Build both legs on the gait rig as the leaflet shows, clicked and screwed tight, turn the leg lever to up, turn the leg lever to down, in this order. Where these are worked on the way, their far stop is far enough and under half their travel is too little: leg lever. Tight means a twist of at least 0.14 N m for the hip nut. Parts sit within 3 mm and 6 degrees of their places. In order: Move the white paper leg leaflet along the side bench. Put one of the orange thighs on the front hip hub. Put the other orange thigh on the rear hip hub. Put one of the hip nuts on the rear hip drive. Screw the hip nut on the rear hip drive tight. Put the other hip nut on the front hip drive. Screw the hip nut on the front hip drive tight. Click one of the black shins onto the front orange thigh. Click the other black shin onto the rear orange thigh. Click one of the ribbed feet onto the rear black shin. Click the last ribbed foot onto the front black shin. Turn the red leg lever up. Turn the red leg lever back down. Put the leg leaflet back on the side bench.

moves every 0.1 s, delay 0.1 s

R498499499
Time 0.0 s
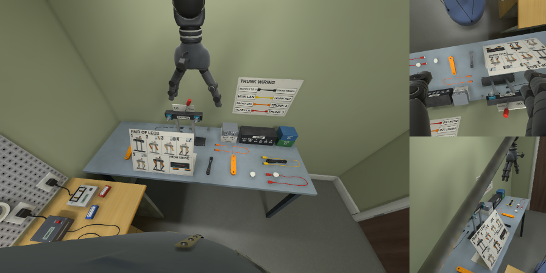C546 R493567366500600500405500531152t500408677i515590678m485590678e583445306

R498497499
R498491499e500493502
R499482499e500484502
R498474499e500477501
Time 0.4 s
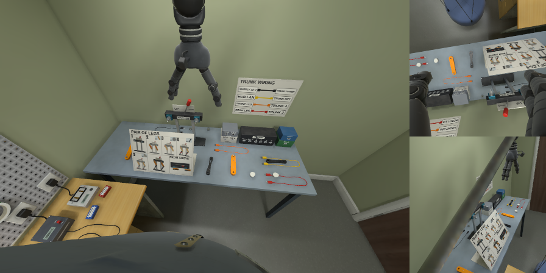C547 R493567366500600500405500531152t500408677i515590678m485590678e583446306

R498471499e500477499
R498474499e500479500
R499478499e500480501
R498480499e499481502
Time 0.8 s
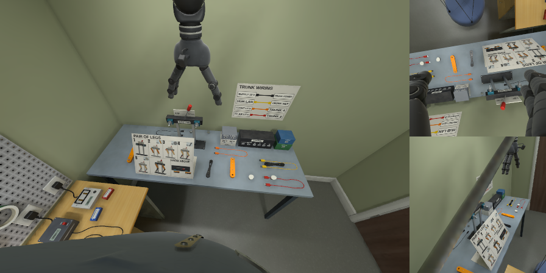C546 R493565366500600500405500531152t500408677i515590678m485590678e583445305

R498479499e499481502
R498479499e500481503
R498483499e500482505
R498491499e500489505
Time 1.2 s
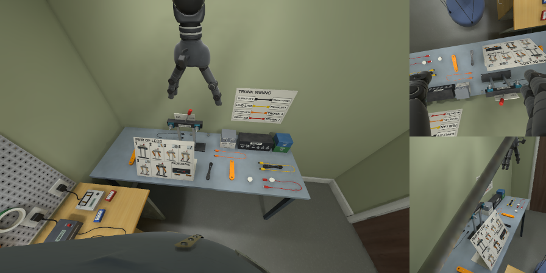C546 R493566366500600500405500531152t500408677i515590678m485590678e583445305

hold
hold
hold
hold
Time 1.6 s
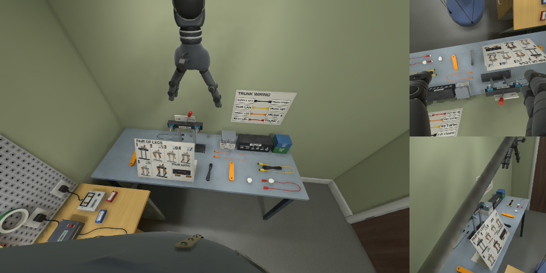C547 R493567366500600500405500531152t500408677i515590678m485590678e583445306

hold
B501500504
B503501512
R498499500 B506501522
B508501533
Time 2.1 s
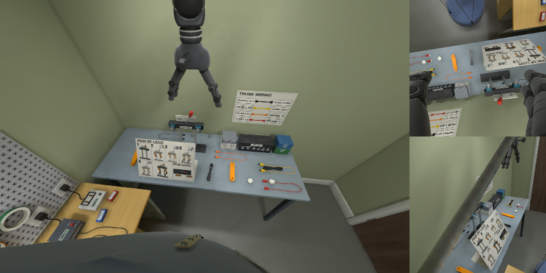C546 R493567366500600500405500531152t500408677i515590678m485590678e583445307

B511502543
B514503552
B516503560
B517504568
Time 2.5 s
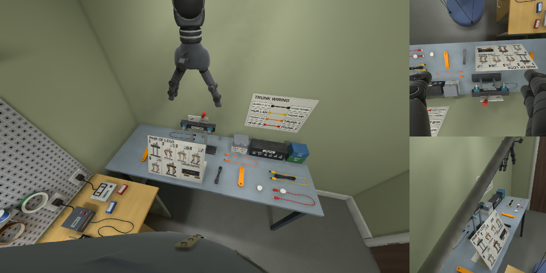C546 R493567366500600500405500531152t500408677i515590678m485590678e580445309

B519504574
B520504579
B520505580
B521505583
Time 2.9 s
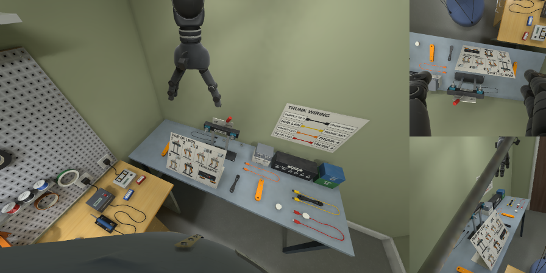C546 R493567366500600500405500531152t500408677i515590678m485590678e580445309

B522505584
B522505584
B521505582
B520505578
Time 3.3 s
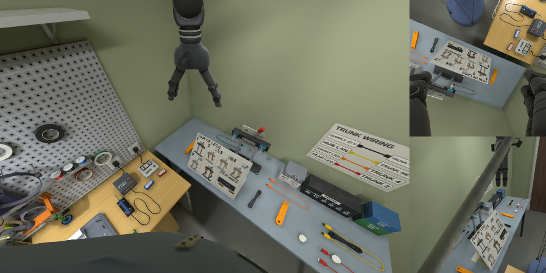C547 R493567366500600500405500531152t500408677i515590678m485590678e580445309

B519504573
B517504567
B515503559
B513503551
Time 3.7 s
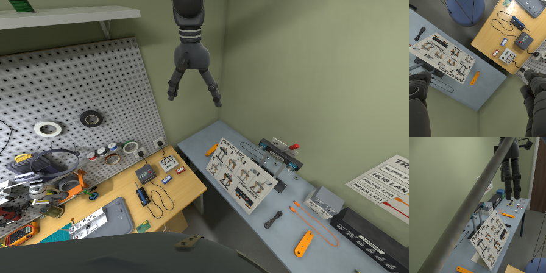C547 R493567365500600500405500531152t500408677i515590678m485590678e581445307

B511502542
B508501532
B505501521
B503501511
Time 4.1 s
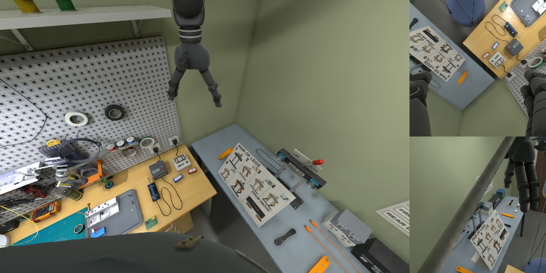C547 R493567365500600500405500531152t500408677i515590678m485590678e583445306

hold
hold
hold
hold
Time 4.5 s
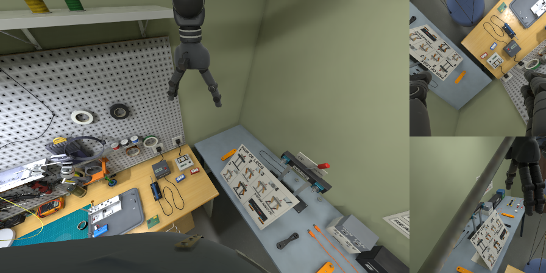C546 R493567365500600500405500531152t500408677i515590678m485590678e583445306

hold
hold
hold
hold
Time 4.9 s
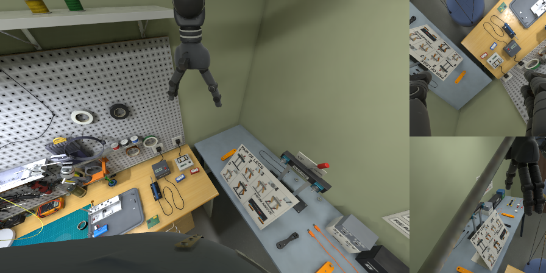C546 R493567366500600500405500531152t500408677i515590678m485590678e583445306

R506505498499498499500t500501500i500499500m500499500
R515512497499496499500t500510500i500490500m500490500
R525521495499495499500t500512500i500488500m500488500
R532526494499495499500t500511500i500489500m500489500e519508503
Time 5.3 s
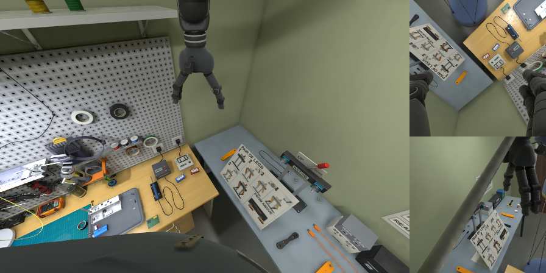C546 R497571365501600499404501527148t500414677i515584679m485584679e585446306

R537530493498495499500t500508499i500490499m500490499e522509503
R539531493498495499500t500507500i500489500m500489500e524511504
R539533493498494499500t500506500i500489500m500489500e526514506
R539534493498494499500t500506500i500488500m500488500e526515506
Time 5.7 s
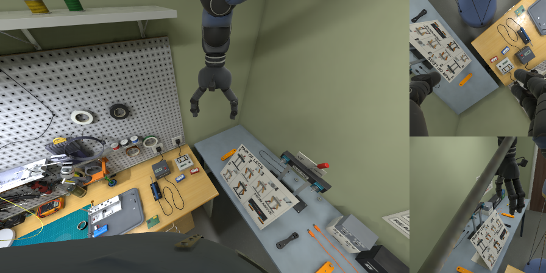C546 R516586363502600496402503519120t500426677i515569678m485569678e597451308

R538534493498493500500t500507500i500489500m500489500e526516505
R538536493497492500500t500507500i500489500m500489500e526517505
R538536493496491501500t500508500i500489500m500488500e527519506
R537536493496489502500t500509500i500488500m500488500e527520506
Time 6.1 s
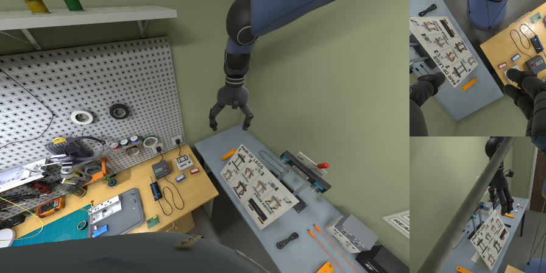C546 R532601360502600492400502507099t500434677i515556678m485556678e608457310

R536537493496487504500t500509500i500488500m500488500e530522505
R536537493497485505500t500509500i500488500m500488500e534526504
R538536494498486505500t500509500i500488500m500488500e547538504
R538535493499487505500t500509500i500488500m500488500e556548503
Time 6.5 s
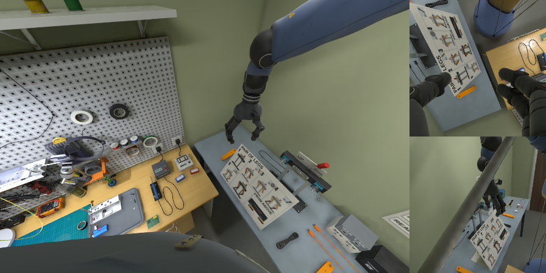C546 R548617358497599487401495487074t500445677i515542678m485541678e623468312

R540535493500488505500t500511500i500489500m500489500e558552498
R539534493502490504500t500511500i500494500m500494500e556552493
R538534492502491503500t500512500i500496500m500496500e550548490
R537534492502491503500t500512500e548550487
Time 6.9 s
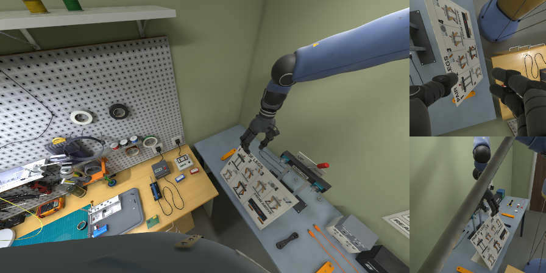C547 R563630356492599487404489473053t500456677i515532678m485532678e641485310

R537535493503491502500t500503499i500496499m500496499e544547484
R537537493504492502500t500511496i500490497m500490497e543551481
R533536494504492502500t500503499i500498499m500499499e537544480
R528534494504492502500t500511498i500495499m500495499e529536482
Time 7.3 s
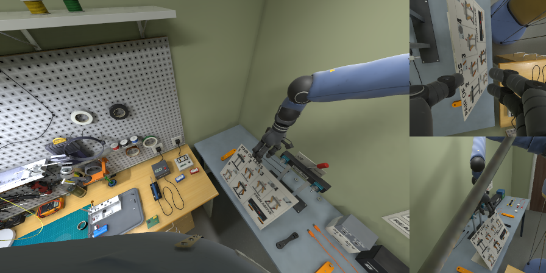C546 R581648353489599489410486459034t500468675i515525676m485525676e663509302

R518529495504492502500t500499502i500505502m500505502e523532485
R510523496504493501500t500499501e521534487
R504513497503495500500i500505501m500505501
hold
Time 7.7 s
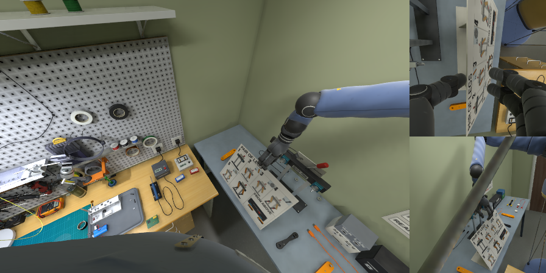C546 R586658352488599493415486450038t500468676i515529678m485529678e670521298

hold
R498499499
hold
hold
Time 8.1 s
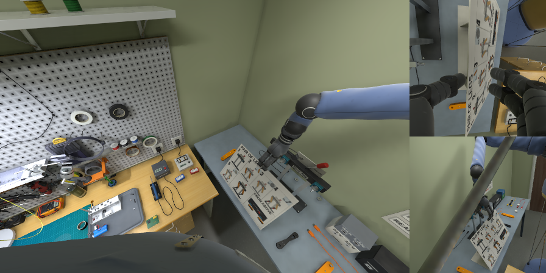C546 R587658352488599493415486449040t500468676i515531678m485531678e671521298

R498498499
hold
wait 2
R500508502t500501500i500499500m500499500
R501517504t500506499i500495499m500495499
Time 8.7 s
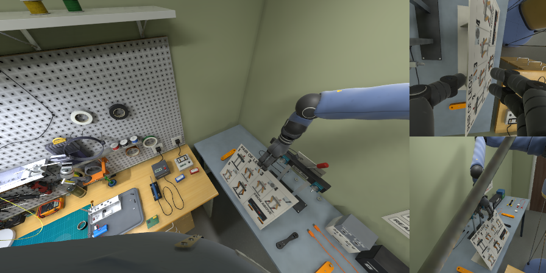C546 R586658352488599493415486449040t500468676i515531678m485531678e671521298

R502522505t500502500i500498500m500498500
R502521505500500500500t500507499i500494499m500494499
R500520501t500498501i500501501m500501501
R498517499e500512504
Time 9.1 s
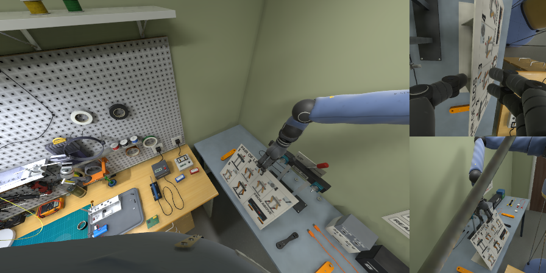C546 R588667354488599493415486449033t500472676i515527678m485527678e670526300

R496516498e497510506
R495516498
R496517498i500501500m500501500
R497515498
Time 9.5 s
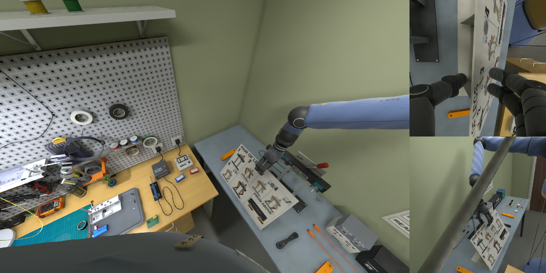C546 R587675353488599493415486449036t500470677i515528678m485528678e669532304

R498509499
R499502499
hold
hold
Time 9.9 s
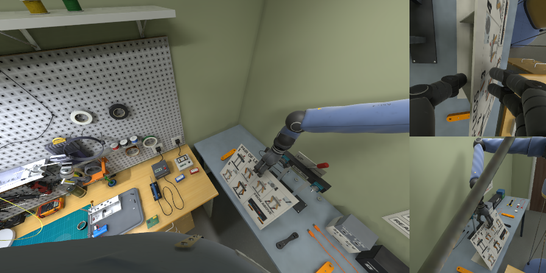C547 R586679353488599493415486449037t500470677i515529678m485529678e669534304

hold
hold
Rt500505500i500494500m500494500
hold
Rt500505500i500494500m500494500
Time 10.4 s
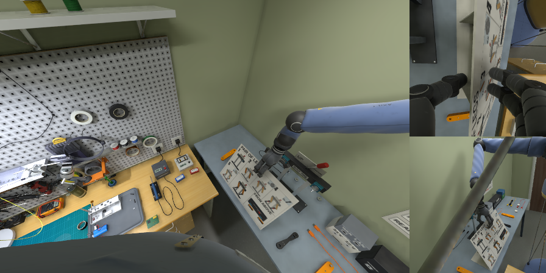C546 R587679353488599493415486449030t500473677i515525678m485525678e669534304

Rt500505500i500494500m500494500
Rt500505500i500494500m500494500
Rt500505500i500494500m500494500
Rt500505500i500494500m500494500
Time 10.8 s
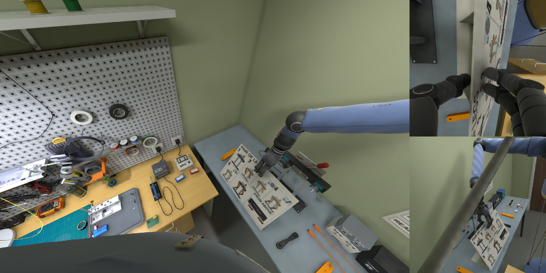C546 R587679353488599493415486449019t500478677i515520678m485520679e669534304

Rt500505500i500494500m500494500
Rt500505500i500499499m500499499
Rt500505500
R499499500t500505500
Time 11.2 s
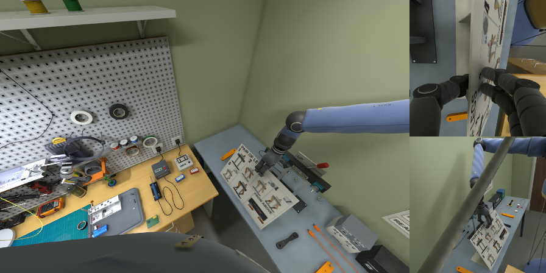C546 R587679353488599493415486449009t500485677i515516678m485516678e669534304

Rt500505500i500501500m500501500
Rt500505500
Rt500502499i500498500m500498500
Rt500511495i500490497m500490497
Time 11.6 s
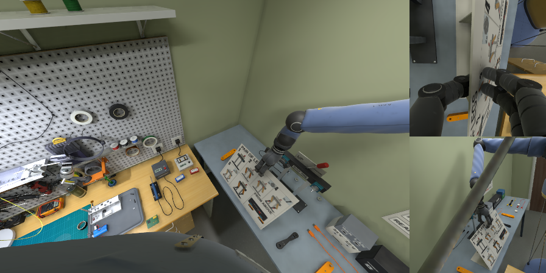C546 R587679353488599493415486449005t500490677i515517678m485517678e669534304

Rt500521489i500482493m500482493
Rt500528483i500477489m500477489
hold
R496497498500500500500t500527484i500478490m500478490
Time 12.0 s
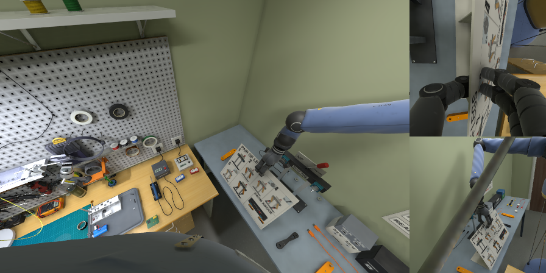C546 R586679353488599493415486449000t500492675i515513677m485513677e669534304

R491494495
R487492493
R486491492
R484491491
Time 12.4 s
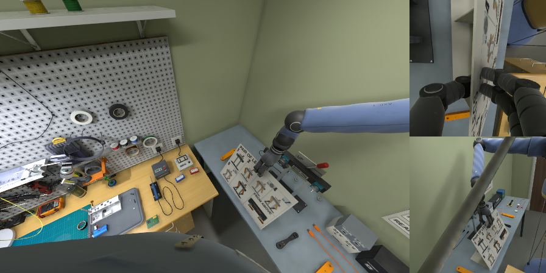C546 R582677351487599493415485449000t500493675i515513677m485513677e668533304

R482490490
R482488490e496493504
R483485490e495491504
R487480492e496488501
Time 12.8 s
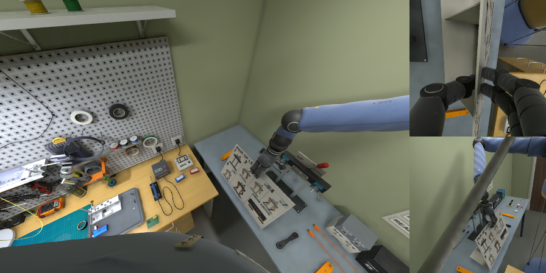C546 R577673347488599493415486449000t500494675i515514677m485514677e667532306

R493475496
R497471498t500523486i500477489m500477489
R499469499
R498476499
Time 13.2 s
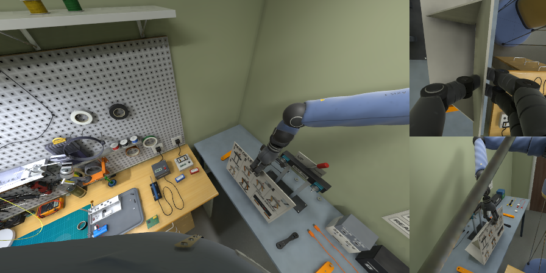C546 R574662346488599493415486449000t500495674i515514677m485514677e667524304

R498487500
hold
hold
hold
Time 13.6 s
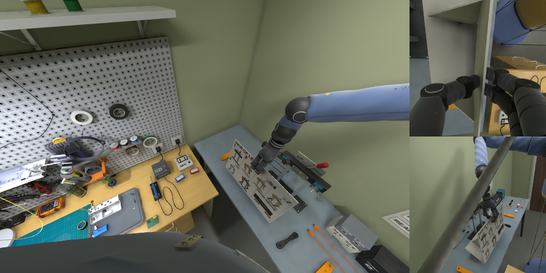C546 R574659346488599493415486449000t500495674i515514677m485514677e667522303

R499494507498500503500
R499489515496500506500e504500495
R498484528496500508500e500500499
R496481538496500509500e498500503
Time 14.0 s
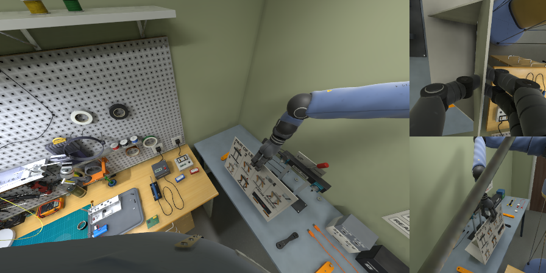C546 R574656352481597488416477450000t500495674i515514677m485514677e667522303

R495480546496500509500t500522487i500476488m500476488e492501510
R495482550497500509500e489503514
R495487552498500509500e487505517
R496491553499501508500
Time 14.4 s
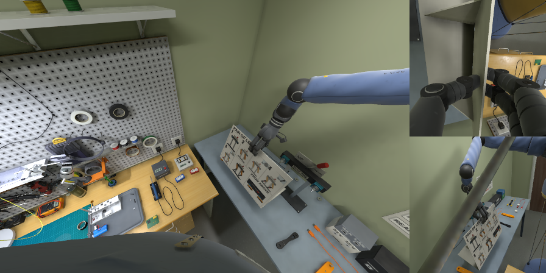C547 R572649373468593483420464452000t500495674i515514677m485513677e662522308

R498496552501501505500
R500500553502501503500
R503504552503501501500e477507525
R505507552504501499500e474505526
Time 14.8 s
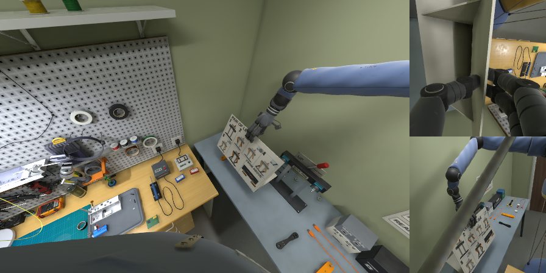C547 R572649395462591484422459452000t500495674i515514677m485513677e654525318

R508508551505501496500
R512507550505501493500
R516506549504501491500
R517504548504500490500
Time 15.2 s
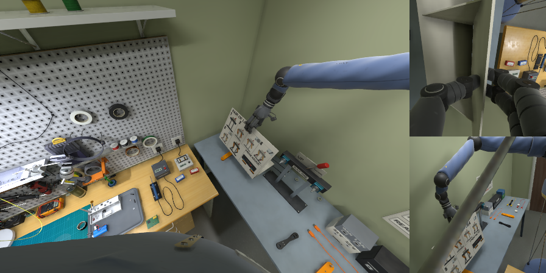C547 R576653414468594488420466451000t500495674i515514677m485513677e644526326

R518501546504500489500e457499529
R517500540503500489500t500521488e457500527
R513500530503500489500e463505523
R509502519502499489500e473512517
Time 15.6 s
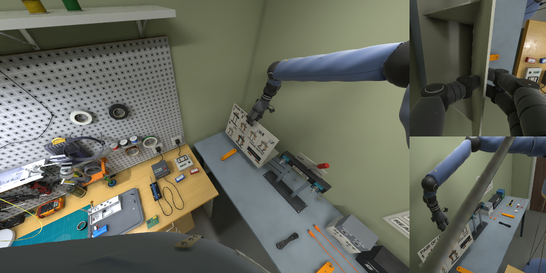C547 R584655432480598491416478450000t500495674i515513677m485513677e628526337

R505501508e483510511
hold
hold
hold
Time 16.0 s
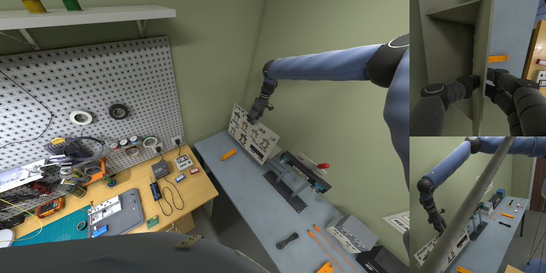C547 R586655436487599492415485449000t500495674i515513677m485513677e622528340

hold
hold
R498507500
R498516499501501499500
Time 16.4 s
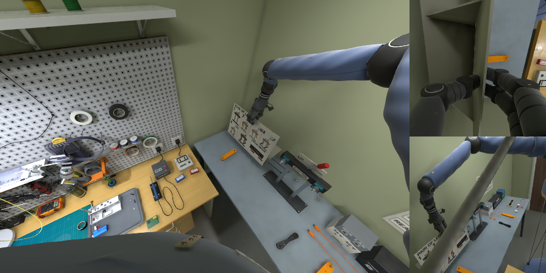C547 R586656436488599493415486449000t500495674i515513677m485513677e621528341

R499520498
R499518499
R498516499500500499500
R498513499
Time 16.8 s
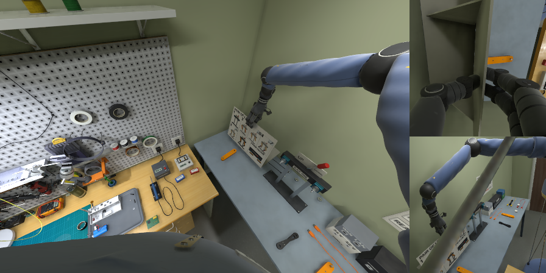C547 R586665436488599493415486450000t500495674i515513677m485513677e621533341

R498510499
R499508499
R499504499t500520489i500475488m500475488
hold
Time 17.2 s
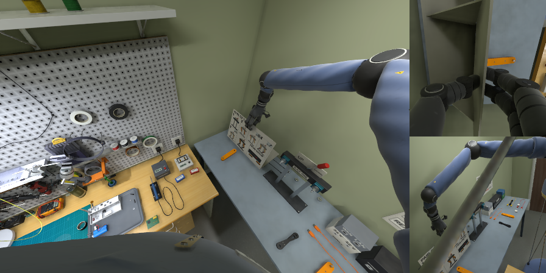C547 R586670436489599493415487450000t500495674i515513677m485513677e620537343

hold
hold
hold
hold
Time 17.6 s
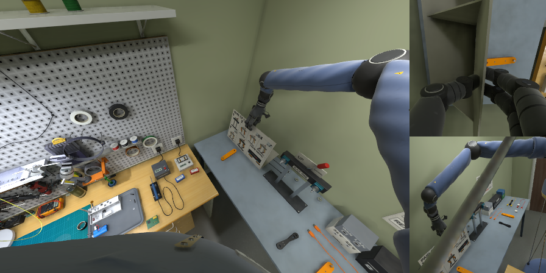C547 R586670436489599493415487450000t500494674i515513677m485513677e621537343

R498497499
hold
hold
hold
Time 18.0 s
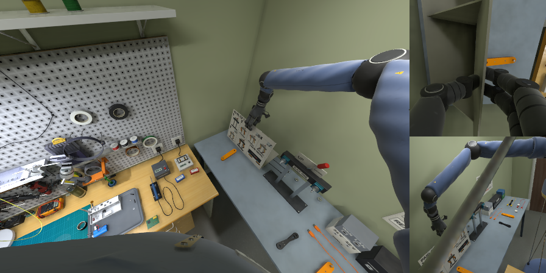C547 R586670436489599493415487450000t500494674i515513677m485513677e620537343

R499499499
R499500499
hold
hold
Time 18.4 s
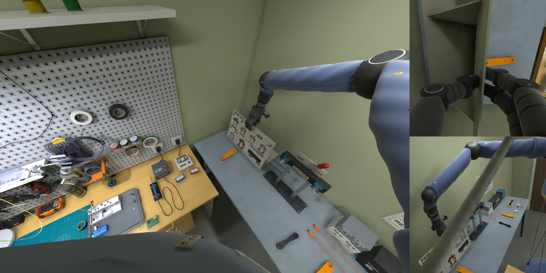C547 R586670436489599493415487450000t500494674i515513677m485513677e620537343

hold
R498499499
hold
R499499499
hold
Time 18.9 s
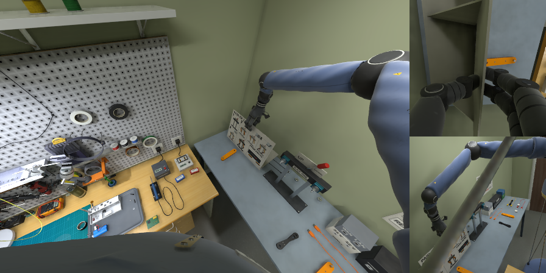C547 R586671436489599493415487450000t500494674i515513677m485513677e620538343

hold
R498498498
hold
R499499499
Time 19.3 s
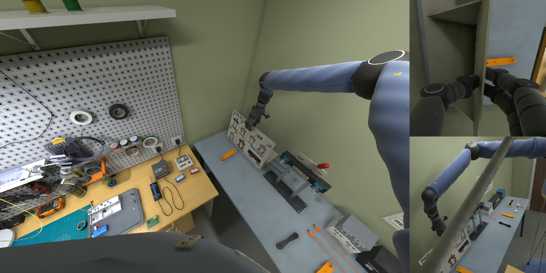C547 R586671436489599493415487449000t500494674i515513677m485513677e620538343

R499500499
hold
Rt500520490i500475487m500475487
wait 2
Rt500515493i500479489m500479489
R499499500t500510496i500483492m500483492
